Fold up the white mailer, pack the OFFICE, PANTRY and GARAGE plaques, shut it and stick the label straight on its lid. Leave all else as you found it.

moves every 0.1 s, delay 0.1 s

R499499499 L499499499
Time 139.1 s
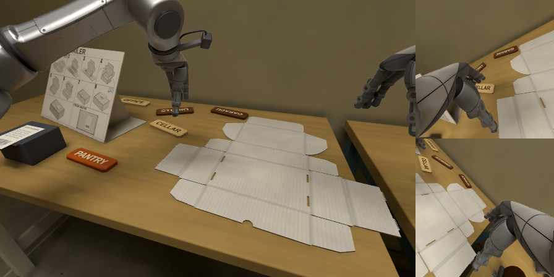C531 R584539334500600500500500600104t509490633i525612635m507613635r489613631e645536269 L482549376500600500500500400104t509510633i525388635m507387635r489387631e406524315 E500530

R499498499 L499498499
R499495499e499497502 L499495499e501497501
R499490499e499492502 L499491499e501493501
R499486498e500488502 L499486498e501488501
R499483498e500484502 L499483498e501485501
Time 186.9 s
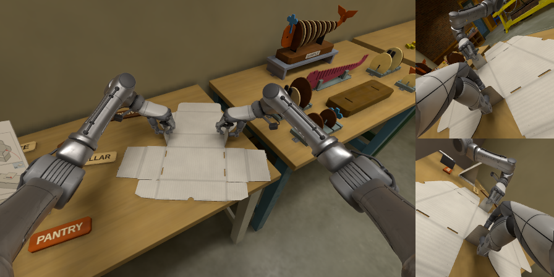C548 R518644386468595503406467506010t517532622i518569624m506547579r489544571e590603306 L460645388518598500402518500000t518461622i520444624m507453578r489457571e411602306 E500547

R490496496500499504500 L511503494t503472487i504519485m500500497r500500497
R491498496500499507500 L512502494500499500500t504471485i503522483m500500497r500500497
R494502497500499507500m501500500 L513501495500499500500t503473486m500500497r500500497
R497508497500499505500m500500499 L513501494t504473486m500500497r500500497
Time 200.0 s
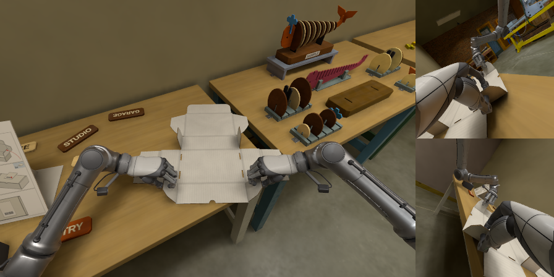C548 R537647332457590501410457502000t518539622i520553621m507548578r489544568e626614259 L471647331543590502410543496000t518461622i523447621m506452578r489456568e395632253 E500547

R488496499500501490500t502521492i502490494r500501497 L512496499500500510500t503480492i501509494r500500497
Rt502521492m500500497r500501497 Lt503479492i502508495m500500497r500499497
R496498498500500500500t503522491m500500497r500501497 L503500498500500500500t503478491m500500497r500499497
Rt503522491m500500497r500501497 Lt503478491m500500497r500499497
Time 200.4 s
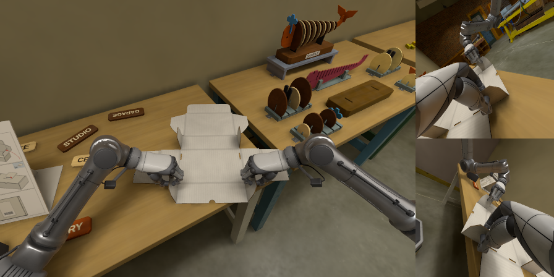C548 R535646332470595501405470502000t518538622i521552621m507550577r489545564e627610265 L473645331530595501405530495000t518462622i520448621m506450575r489456564e396630259 E500547

Rt503522491m500500497 Lt503478491m500500497
Rt503522491m500500497r500501498 Lt503478491m500500497r500499498
R498500499t503521491m500500497 Lt503479491i502510493
Rt503521490m500500497r500501499 Lt503480491m500501498r500499499
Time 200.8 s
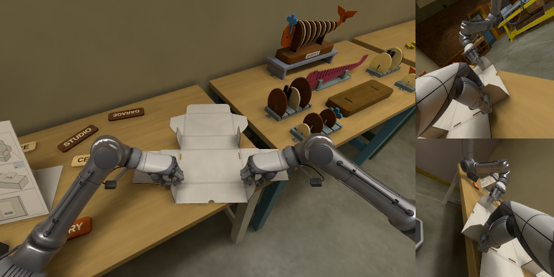C548 R534645332470595501405470502000t518539623i521553622m507552574r489546561e626610266 L474645331530595501405530495000t518461622i520446622m507449571r489455561e396630259 E500547

Rt503521490m500499498
Rt503521491m500499498
Rt503520491m500499499 Lt503481491i501513492m500501498
Rt503520491i502488492m500499498
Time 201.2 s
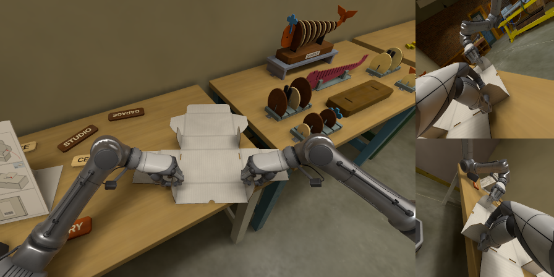C548 R534646332470595501405470502000t518541622i521555622m507551571r489547560e626610265 L474645331530595501405530495000t518460622i521445622m507450570r489454560e396630259 E500547

R498499499t501511496i501493496m500499499 L501500499500500500500
R497499499t500501500i500499500m500500501 L501499498500500502500
R496499499500499501500t500499500i501500500m500501501 L502499497500500504500
R495500499i500500499m500501501 L504499498500500505500
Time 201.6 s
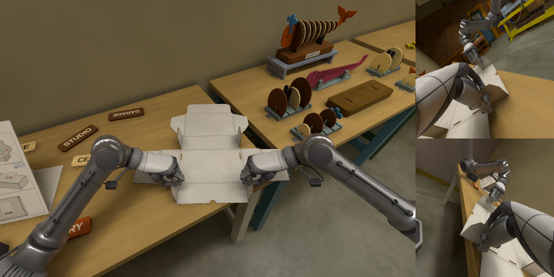C548 R533645332470595501405470502000t518539623i520556623m507551571r489547560e626610266 L474645331528596501404528495000t518460622i521446622m507451568r489454560e396630259 E500547

R494501499t500500499i500500499 L505499499500500507500t503481491i501511493m500500499
R493501499t500500499i500500499 L506500499500501508500
R490498498500500501500t500497500i500503499 L507500499499501509500
R483492497500500504500t499493500i498511499m500498504r500498505 L508499499499500509500
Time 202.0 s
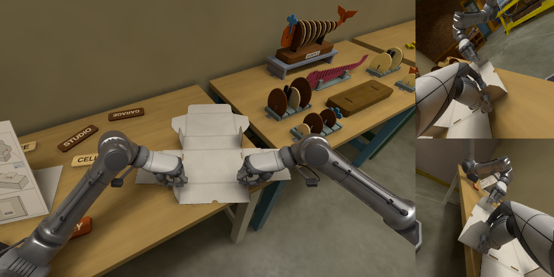C548 R531646332469595500405469501002t517536622i520558623m507551571r489547560e625611267 L476646331518598501402518495000t518459622i522446621m507451567r489454560e397629263 E500547

R479491497500500507500t499492500i498514500m500497506r500497507 L507500499500500509500
R480497497501500507500t499494499i497512500m500497506r500497507 L506501499500500508500
R483505498501500506500i499503501m500498504r500499506 L505501499500500507500
R486511499i500498501m500499503 L504501499500500506500
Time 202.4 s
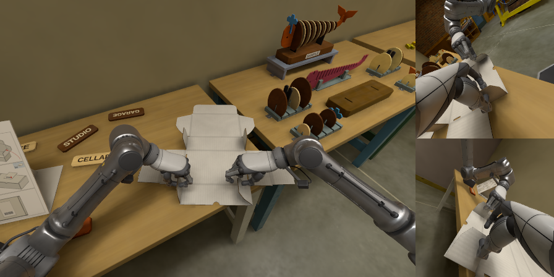C548 R523644331461592501408461501017t516527622i518573623m507548578r489543568e621614267 L478646331505600500400505494000t518459621i523446621m507451567r489454560e399628269 E500547

R487517500500500500500t500501500 L503501499500501504500
R488523502500500498500t500502500r500500501
R491522502500500497500
R495512500t500502501
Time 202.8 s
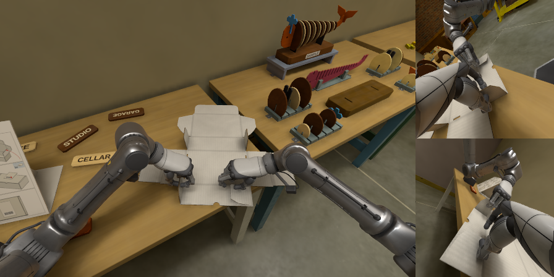C548 R517652332461592500408461501013t516529621i518570624m507547580r489543571e616619267 L479646331500600500400500495000t518459621i523445621m507451567r489454560e400627272 E500547

R499507499
hold
Rt499496504
Rt499495504
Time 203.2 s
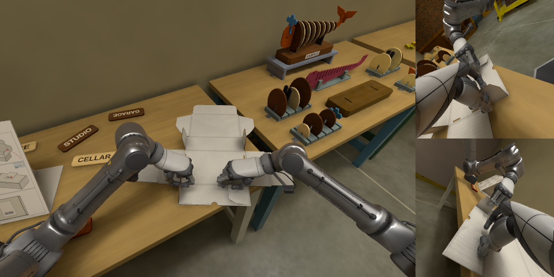C548 R517653333463593501407463501009t517533620i518570624m507547580r489543571e615619269 L478646331499600500400499494000t518459621i523445621m507451567r489454560e400627273 E500547

Rt499494505 Lt504484493
Rt499493505 L503501499500502498500t502493498i500505498
L507500497500505496500t500501500i500500501
Rt498492505 L506500497500504492500i500499500
Rt498490505 L502500499500502489500t500500499
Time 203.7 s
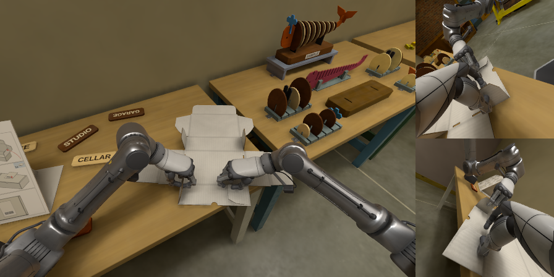C548 R517652333463593501407463501008t517534621i518570624m507547580r489543571e615619269 L480646331503600500400503498000t518461622i523444623m507451567r489454560e401627273 E500547

Rt498489505 L505495498500501486500i500500499
Rt498488504 L513490497500500484500t500501500i500499499
Rt498487504 L516493498500500483500t500504499i500492499m500501503r500501502
L514501499500500484500t499506500i498488500m500502507r500501506e512512483
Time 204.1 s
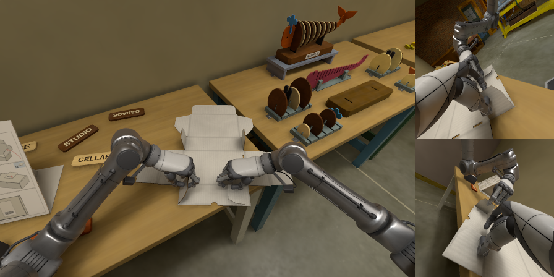C548 R517652333463593501407463501009t517533622i518570624m507547580r489543571e616619269 L485644330523597500403523499003t517465622i523440623m507451567r489454560e401630268 E500547

Rt498486504 L512508499500500487500t499506500i496488500m500502508r500503507e512512484
L511513499500500491500i496495501m500501508r500502507
Rt497485504 L510518500t499503500i497500501r500501505
Rt497485504 L509523500500500501500m500499503
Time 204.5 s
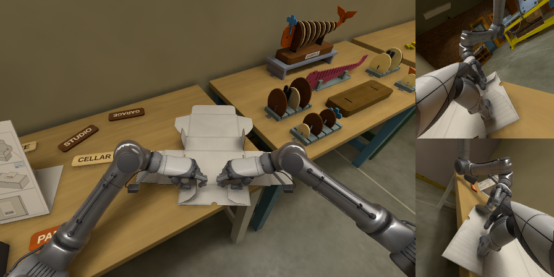C547 R517652333463593501407463501010t517533622i518570624m507547580r489543571e615619269 L491647330539592500408539499014t516471622i519429623m507454577r489457569e405634262 E500547

Rt497484504 L506518499m500499502
R501506499500500500500 Lt500501501
R504495499500502498500t497484504 L501492499500500503500m500500501
R509479499500505496500 L501476500500500506500t500501502
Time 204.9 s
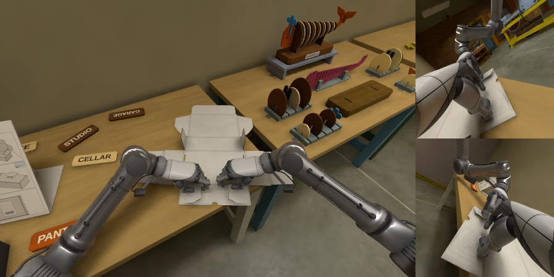C547 R517652333464593501407464501013t516530623i518570624m507547580r489543571e615619270 L493652330537593500407537499013t516470621i518430624m507453580r489457571e408635261 E500547

R512462499500504492500 L498460500501500509500t500501501e496489524
R514452499500502489500t500499500 L491452499501500512500t500498500e494483531
R524464504499500491500t502509498 L477464507500500509500
R537482511499500496500t503512497 L463483518499500504500
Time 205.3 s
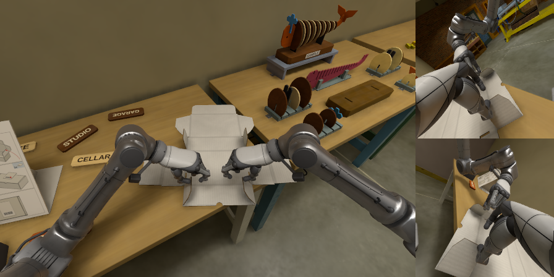C548 R523636333476597502403476506025t514517626i518570624m507547580r489543571e620612273 L489636330524597501403524500014t516471623i518430624m507453580r489457571e405631269 E500547

R545493516t502511497 L456494524499500501500t500498500
R547496517500500499500t501507498 L455495525500500501500
R547500517 L456498525t500498500e482485507
R546504518 L455503524e485487505
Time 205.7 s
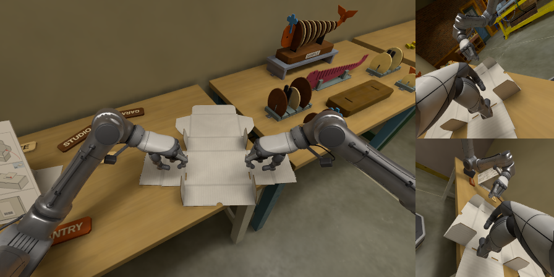C548 R542633339479598502403478506012t516530622i518570624m507547580r489543571e630602272 L471633340521598500402521499012t516469622i518430624m507453580r489457571e396623274 E500547

R544509518t500501500 L455510523500500501500e487488503
R543514518500500499500 L456515522e489489503
R542518518 L457518521
R541519518 L458519520
